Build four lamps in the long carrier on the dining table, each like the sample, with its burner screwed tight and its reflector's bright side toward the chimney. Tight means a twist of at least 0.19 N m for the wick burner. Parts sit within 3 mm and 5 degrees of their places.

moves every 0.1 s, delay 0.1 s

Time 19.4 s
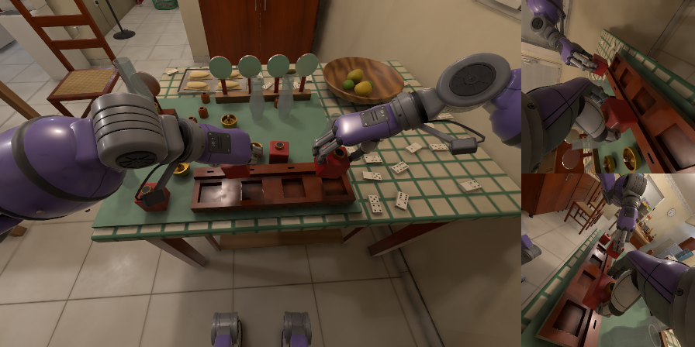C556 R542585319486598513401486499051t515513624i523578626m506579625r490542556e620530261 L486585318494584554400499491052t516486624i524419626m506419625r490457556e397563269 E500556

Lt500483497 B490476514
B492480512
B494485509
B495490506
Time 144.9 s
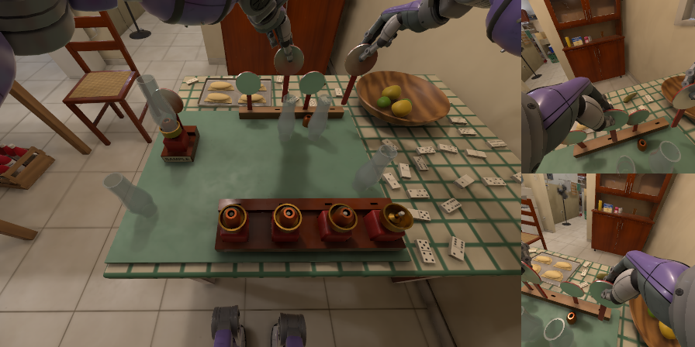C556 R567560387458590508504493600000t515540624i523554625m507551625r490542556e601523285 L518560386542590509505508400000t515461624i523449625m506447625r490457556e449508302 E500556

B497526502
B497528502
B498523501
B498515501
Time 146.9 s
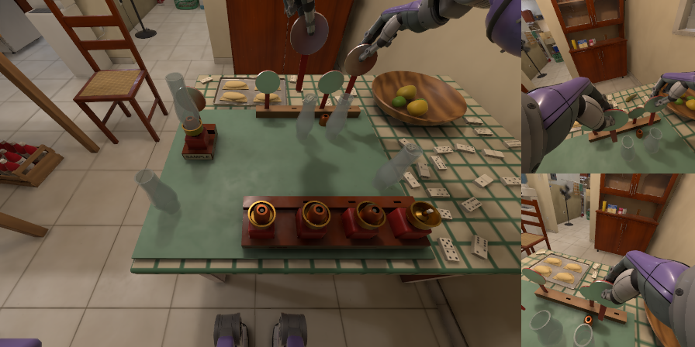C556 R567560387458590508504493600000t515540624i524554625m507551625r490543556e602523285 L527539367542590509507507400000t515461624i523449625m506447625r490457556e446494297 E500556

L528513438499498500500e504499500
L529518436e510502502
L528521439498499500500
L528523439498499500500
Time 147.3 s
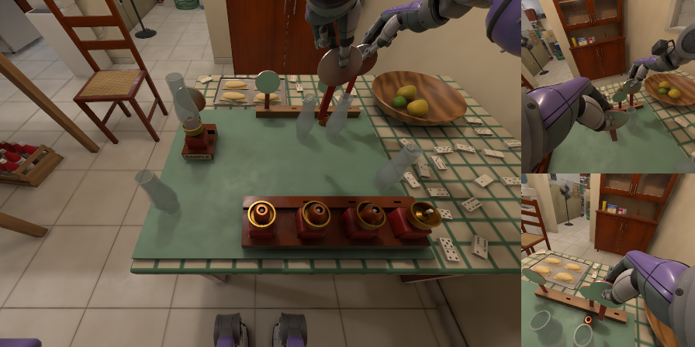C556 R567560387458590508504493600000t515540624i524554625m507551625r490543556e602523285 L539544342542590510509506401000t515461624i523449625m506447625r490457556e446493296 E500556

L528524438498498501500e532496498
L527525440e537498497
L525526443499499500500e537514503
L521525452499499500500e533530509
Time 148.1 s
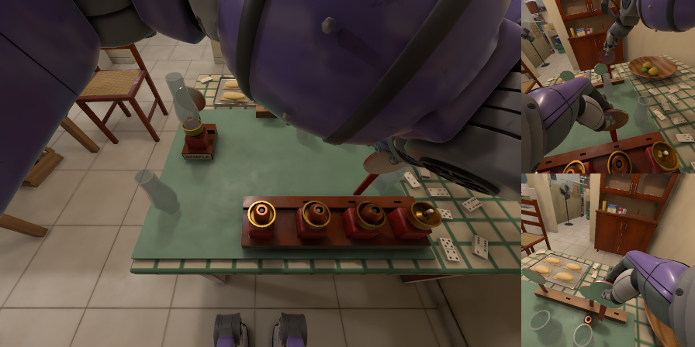C556 R567560387458590508504493600000t515540624i524554625m507551625r490543556e601523285 L556563303541591508513503401000t515461624i523449625m506447625r490457556e470505299 E500556

Le500508502
hold
hold
hold
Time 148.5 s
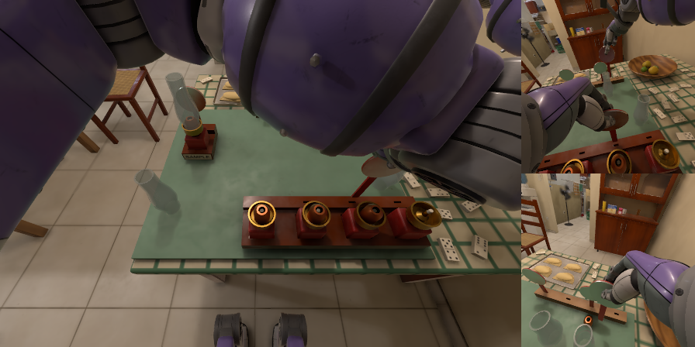C556 R567560387458590508504493600000t515540624i524554625m507551625r490543556e602523285 L556565303541591508512503401000t515461624i523449625m506447625r490457556e470510301 E500556

hold
L500503499498499500500
L501506499497498500500e502511502
L501507499497499500500e501515503
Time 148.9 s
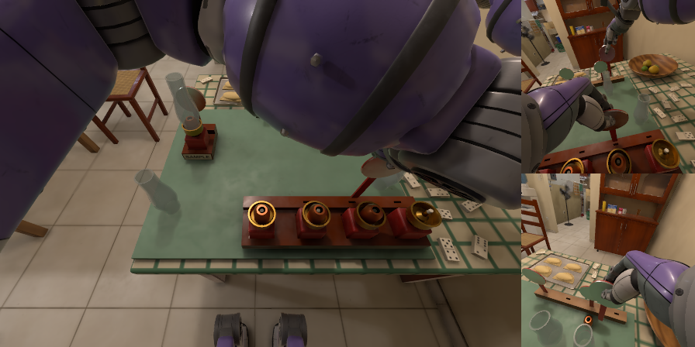C556 R567560387458590508504493600000t515540624i524554625m507551625r490543556e602523285 L556566303541591507513502401000t515461624i523449625m506447625r490457556e470510301 E500556

L500506500e499514503
L500505500i498508497m500503499e499512503
L500505500e500514502
L500505500e499512502
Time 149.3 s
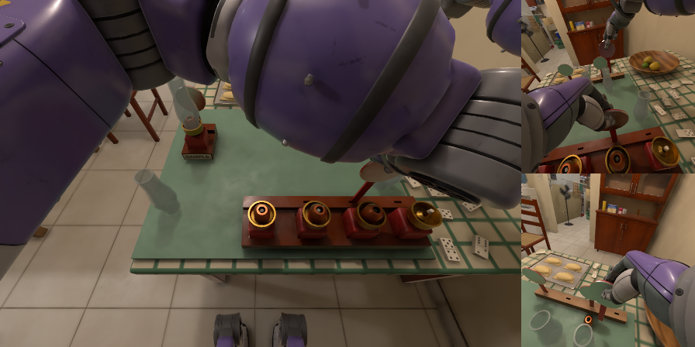C556 R567560387458590508504493600000t515540624i524554625m507551625r490543556e602523285 L556568303541591505514499401000t515461624i523450625m506447625r490457556e470516302 E500556

L500505500e501511501
L500505500e500508501
Le502506500
hold
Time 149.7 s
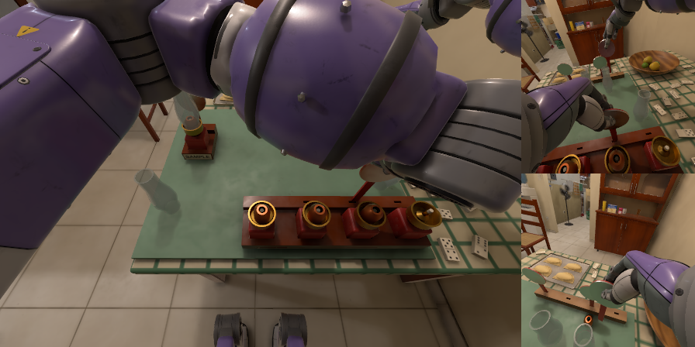C556 R567560387458590508504493600000t515540624i524554625m507551625r490543556e602523285 L556569303541591505514499401000t515461624i523450625m507447625r490457556e470520302 E500556

hold
L499500499
L499497499
L500493500
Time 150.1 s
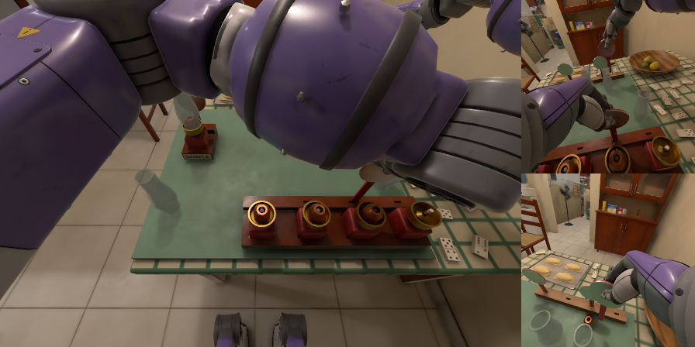C556 R567560387458590508504493600000t515540624i524554625m507551625r490543556e602523285 L556569303541591505514499401000t515461624i523450625m507446625r490457556e470520302 E500556

L500490500
L500490500
L500492500
hold
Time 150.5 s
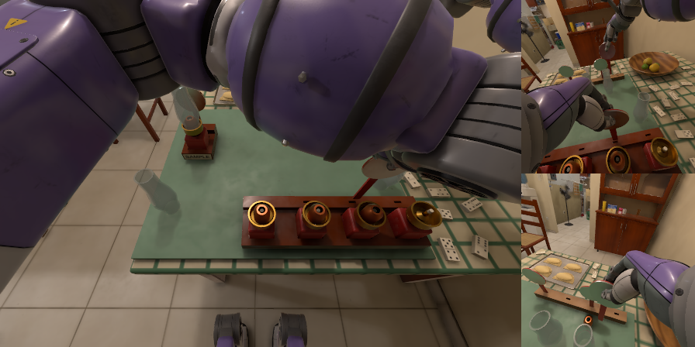C556 R567560387458590508504493600000t515540624i524554625m507551625r490543556e602523285 L556565303541591505514499401000t515461624i523450625m507446625r490457556e470519302 E500556

L500499500
hold
hold
L500501502499497501500
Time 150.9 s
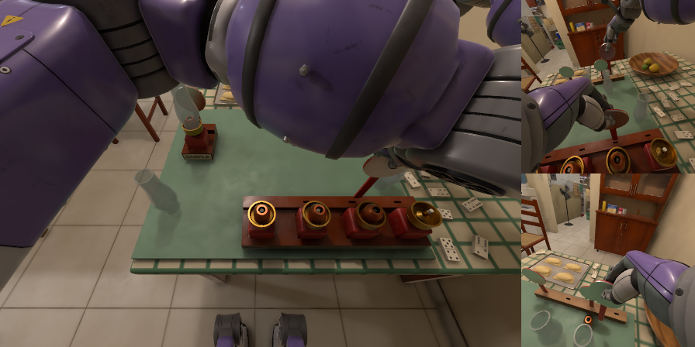C556 R567560387458590508504493600000t515540624i524554625m507551625r490543556e602523285 L556565303541591505514499401000t515461624i523450625m507446625r490457556e470518302 E500556

L500502503498495501500
L500505501499496501500
L500507497
L500507497
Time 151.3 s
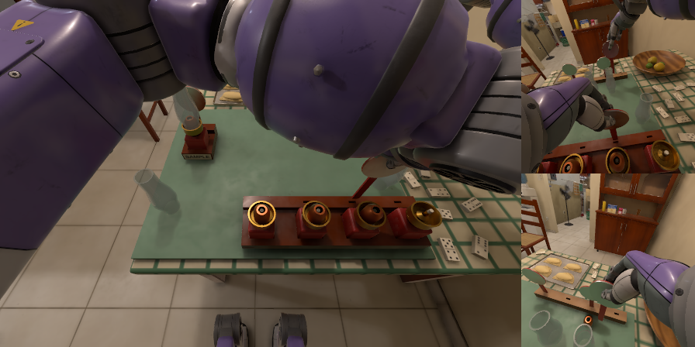C556 R567560387458590508504493600000t515540624i524554625m507551625r490543556e602523285 L556566303540592506519498402000t515461624i523450625m507446625r490457556e471519302 E500556

L500506499
L500506500
L500505500
L500505500t501490497m499505498
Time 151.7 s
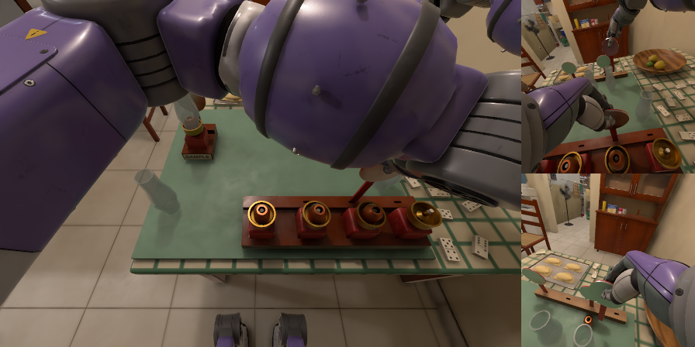C556 R567560387458590508504493600000t515540624i524554625m507551625r490543556e602523285 L556569303539592506519498402000t515461624i523450625m507446625r490457556e472520302 E500556

L500505500e500500500
Le500499500
hold
hold
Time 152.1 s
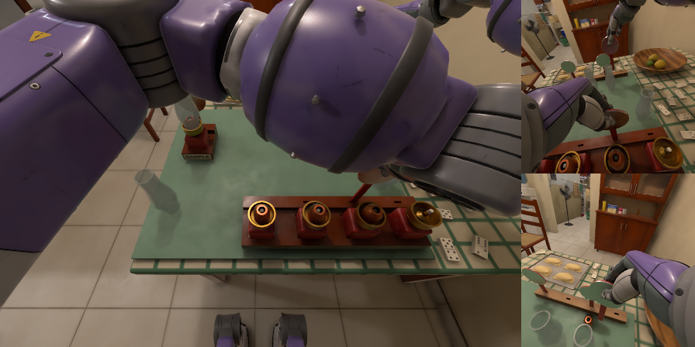C556 R567560387458590508504493600000t515540624i524554625m507551625r490543556e602523285 L556571303539592506519498402000t514461624i523450625m506447625r490457556e472521302 E500556

hold
L500505499499500500500
L500511499498500500500e500515501
L500514499497500500500e500522501
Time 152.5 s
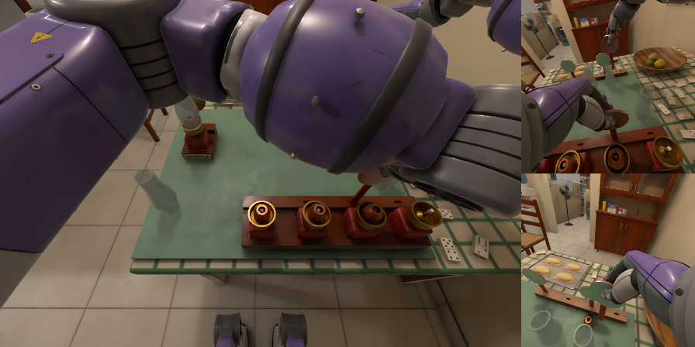C556 R567560387458590508504493600000t515540624i524554625m507551625r490543556e602523285 L556572303539592505519498402000t514461624i523450625m506447625r490457556e472521302 E500556

L500514499e498519501
L500511499499500500500
L500508499i499506498m500504498
hold
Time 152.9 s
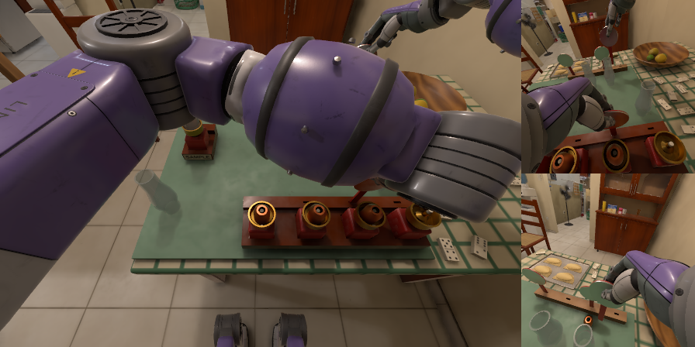C556 R567560387458590508504493600000t515540624i524554625m507551625r490543556e602523285 L556578302539592503519495402000t514462624i523450625m506447625r490457556e472529303 E500556

hold
hold
R501498499 L500501500t501494499i499503499m500502499
R502496497500499500500 L500502500t500499500i499500500m499500500
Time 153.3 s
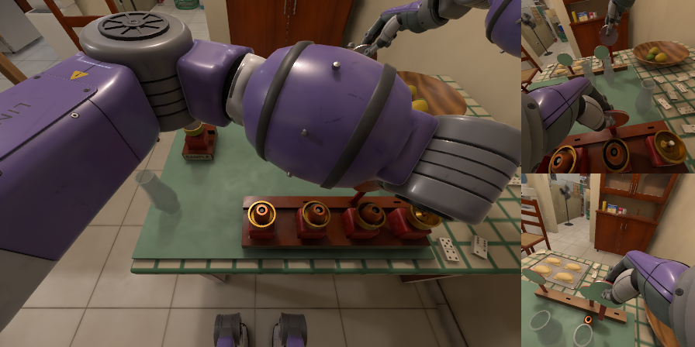C556 R567560387458590508504493600000t515540624i524554625m507551625r490543556e602523285 L556578302539592503519495402000t515462624i524451625m506447625r490457556e472529302 E500556

R505496491500496500500 Lt500501500i500499500m500499500
R508497486500494500500 L500501500t500502500i500498500m500498500
R512497480500491500500 L500495500i500498500m500497500
R515496475500489500500 L500488500t500502499i500497500m500496500
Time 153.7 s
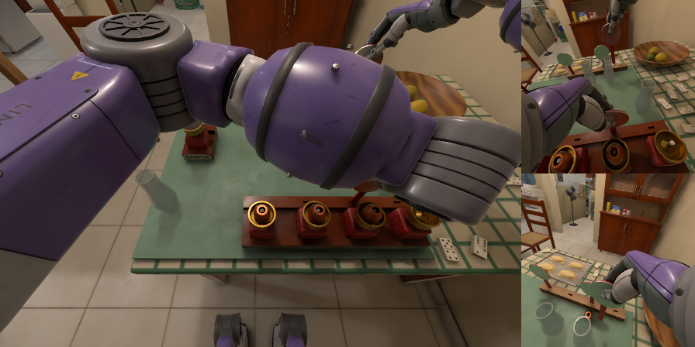C556 R570559382458590506498492600000t515540624i524554625m507551625r490543556e604523283 L556578302539592503519495402002t514464625i524449625m506445625r490457556e472529302 E500556

R517495469500487500500 L499476500t500507499i500489500m500492500r500502504
R519494466500485500500 L496468501500501500500t500509500i500486500m500490500r500501505e494479501
R520494464499484500500 L480471503499506502500t500507500r500501505e476469503
R521494462499484500500 L462477506500511504500m500496500r500501505e454470505
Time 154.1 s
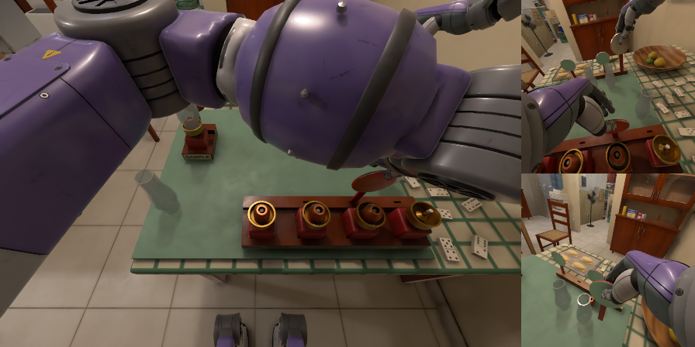C556 R577557369458591498479492597000t515540624i524554625m507551625r490543556e611525275 L555568302539592502517495402019t514471624i524437625m506436625r490458560e471524303 E500556

R521493462500484501500 L447483508500515505500r500501504e437480504
R522493461500483501500 L439487509500518506500r500501504e427492499
R522494461499483500500 L436488510501519507500e423501493
R521494462499483500500 L436489510501519507500
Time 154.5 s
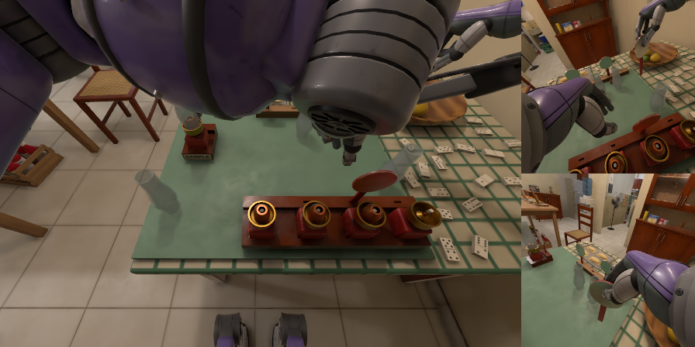C556 R586554353459590489457492590000t515540624i524554625m507551625r490543556e617526266 L532561305532595495495496400024t515473624i524434625m506434625r490459565e447516304 E500556

R521494462499483500500 L436490509502519507500
R521493462499483500500 L436489509502518507500
R521494462499484500500 L436489510503518506500
R521494463499484500500 L435489510503519506500e435504455
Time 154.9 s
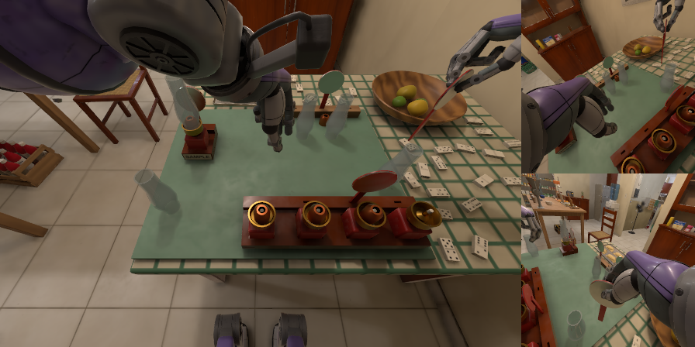C556 R595551337463591479437492577000t515540624i524554625m507551625r490543556e620526260 L505556309521597491470497405024t514473624i524434625m506434625r490460566e416517294 E500556

R518495468499486500500 L436490509503519506500
R516495472500488500500 L435489509504519506500
R513497477499490500500 L435490509504519506500
R510497482499492500500 L435489509505519506500
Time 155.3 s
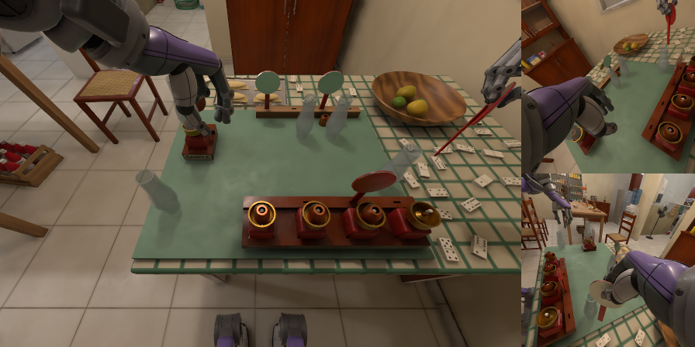C556 R602550325467591473425492565000t515540624i524554625m507551625r490543556e622526255 L482553312512599491448499414024t514473624i524434625m506434625r490460566e392520275 E500556

R507498489499494500500 L438490508505518505500
R505499493500496500500 L439490508505518505500
R502500496 L447491507504516504500
L458493506503513503500
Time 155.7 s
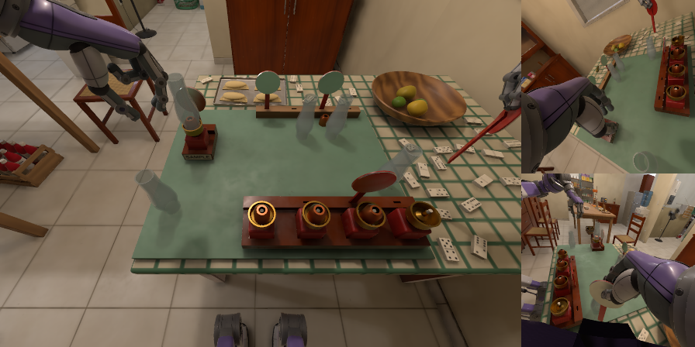C556 R606549319470590470419492558000t515540624i524554625m507551625r490543556e623526254 L455549315504600496428500430024t514473624i524434625m506434625r490460566e381524256 E500556

R500500500 L471496504503509502500
L481497502502506502500
L491499501
hold
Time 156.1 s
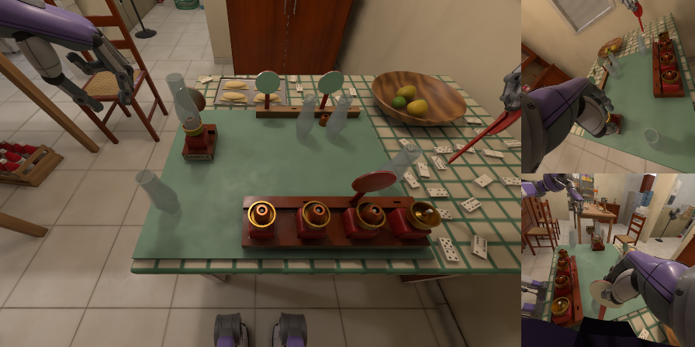C556 R606549319470590470419492558000t515540624i524554625m507551625r490543556e623526254 L441546317500600500419500442024t514473624i524434625m506434625r490460566e378525250 E500556

hold
hold
R501499495500502500500
R502499488500504500500
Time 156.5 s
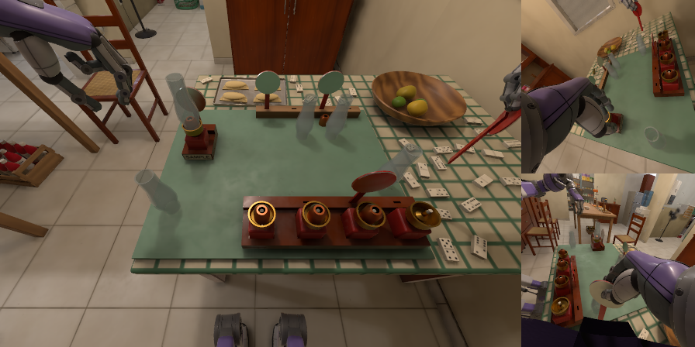C556 R606549319470590470419492558000t515540624i524554625m507551625r490543556e623526254 L441546317500600500419500442024t514473624i524434625m506434625r490460566e378525250 E500556

R505502475500510501500
R506505463501515501500
R503508456501521501500e510503424
R496510457501526502500e501505419 Le499496498
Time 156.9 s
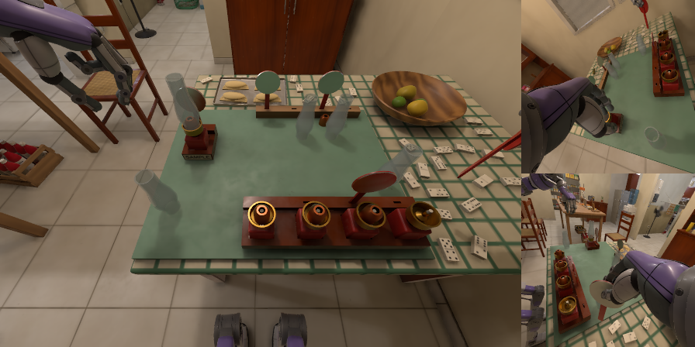C556 R607550307465591476430492571000t515540624i524554625m507551625r490543556e627526239 L441546317500600500419500442024t514473624i524434625m506434625r490460566e378524250 E500556

R484511468502529503500e494506426
R474512482502529502500
R463515498501529501500
R457516510501528501500
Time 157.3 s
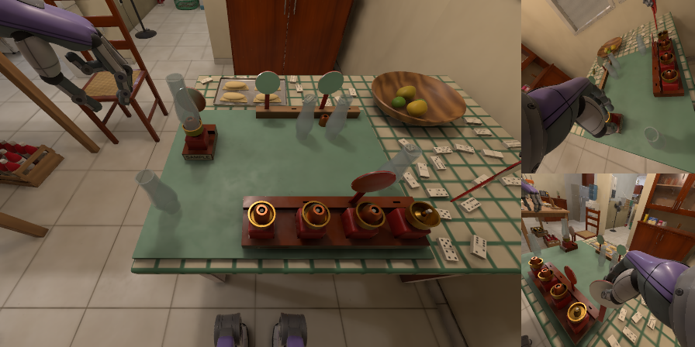C556 R600556297457590494464489593000t515540624i524554625m507551625r490543556e625528208 L441547317500600500419500442024t514473624i524434625m506434625r490460566e378523250 E500556

R460517517502522501500
R468518517502515501500
R482517511
R494513504501502500500
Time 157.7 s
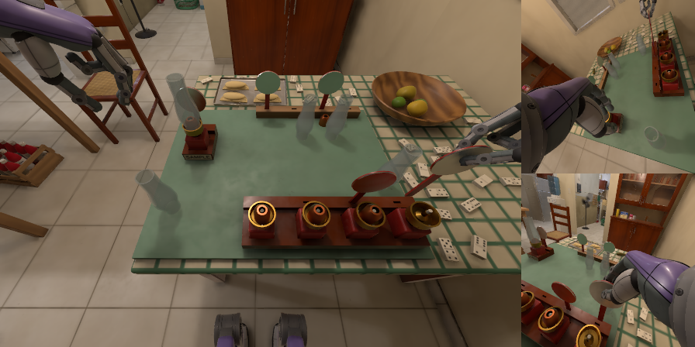C556 R584563303456589508491487599000t515540624i524554625m507551625r490543556e623525202 L441547317500600500419500442024t514473624i524434625m506434625r490460566e378523250 E500556

R500507501
R500502500
hold
hold
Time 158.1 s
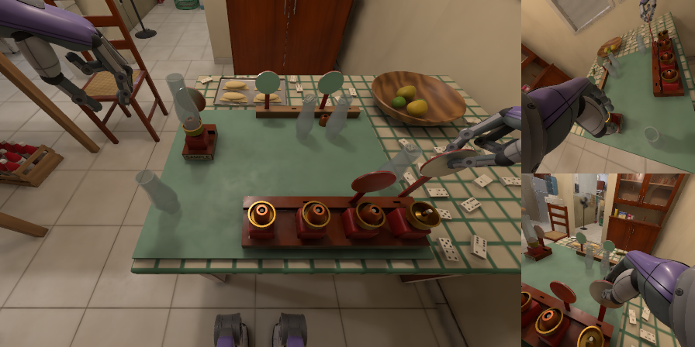C556 R584565304456589509492486599000t515540624i524554625m507551625r490543556e624524203 L441547317500600500419500442024t514473624i524434625m506434625r490460566e378523250 E500556

R500505499499499500500
R500509498499499499500
R500509499499499499500
R500507500
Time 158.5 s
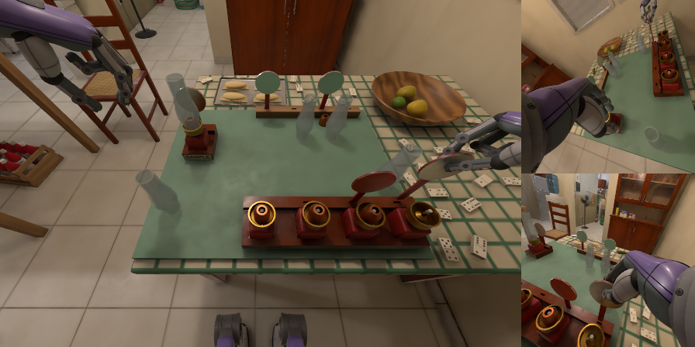C556 R584568303457590508491487599000t515540624i524554625m507551625r490543556e624524203 L441547317500600500419500442024t514473624i524434625m506434625r490460566e378523250 E500556

R500505500
R500505500
R500505500
R500506500
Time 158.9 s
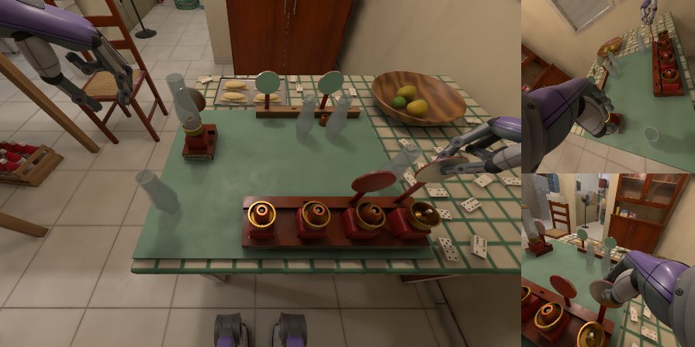C556 R584570303457590508490487599000t515540624i524554625m507551625r490543556e624524203 L441547317500600500419500442024t514473624i524434625m506434625r490460566e378523250 E500556

R500506500
hold
hold
hold
R499501499
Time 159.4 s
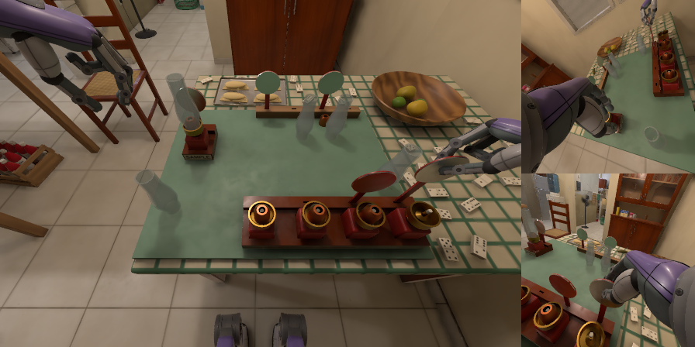C556 R584570303457590508490487599000t515540624i524554625m507551625r490543556e624524204 L441547317500600500419500442024t514473624i524434625m506434625r490460566e378523250 E500556

R499498499
R500495500
R500491500
R500491500
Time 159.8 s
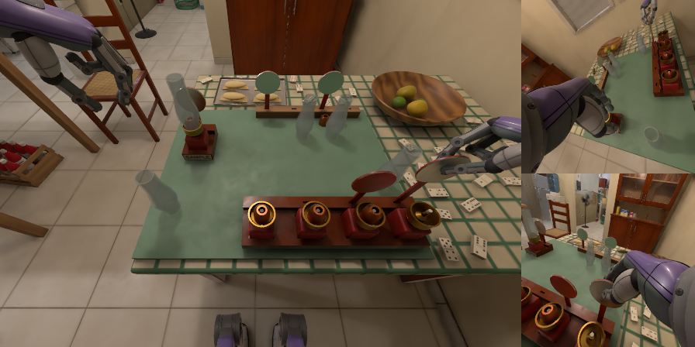C556 R584569303457590507490487599000t515540624i524554625m507551625r490543556e624524203 L441547317500600500419500442024t514473624i524434625m506434625r490460566e378523250 E500556

R500493500
hold
hold
hold
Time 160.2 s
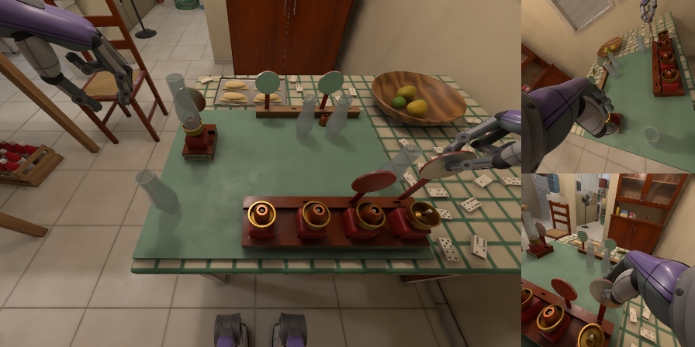C556 R584567303457590507490487599000t515540624i524554625m507551625r490543556e624524203 L441547317500600500419500442024t514473624i524434625m506434625r490460566e378523250 E500556

R500499502500499500500
R500500503500499499500
R500503501500499499500
R500506498e499504500
R500507497
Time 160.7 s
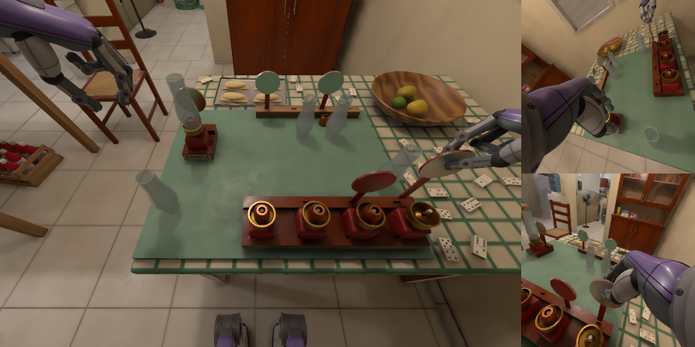C556 R584567304457590507489487599000t515540624i524554625m507551625r490543556e624524204 L441547317500600500419500442024t514473624i524434625m506434625r490460566e378523250 E500556

R500507499
R500505500
R500506500
R500506500
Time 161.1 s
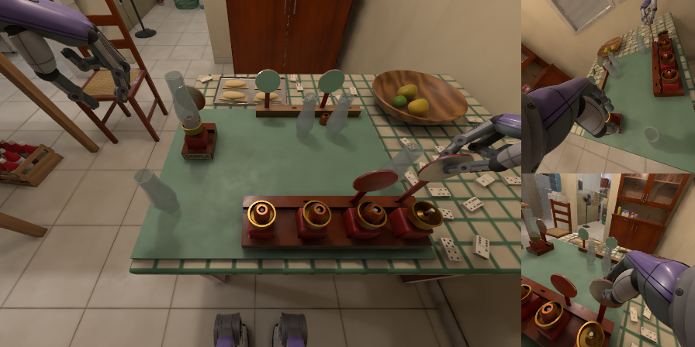C556 R584568303457590507489487599000t515540624i524554625m507551625r490543556e624524203 L441545317500600500419500442024t514473624i524434625m506434625r490460566e378523250 E500556

R500506500
hold
hold
hold
